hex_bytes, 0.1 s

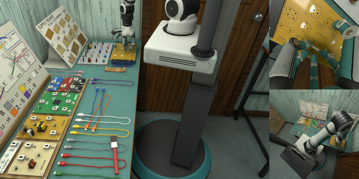R -43 611 1227, -1 100 2, 39 -1 92, 30, tips 0 -23 148, 74 -24 147, 14 18 145, -14 18 147, -22 -7 147. Base. Camera 1461, 1 62 78, 100 -1 0

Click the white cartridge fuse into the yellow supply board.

71A78D8147FD800811E80800800800800800800800800800800800800800800800800800800
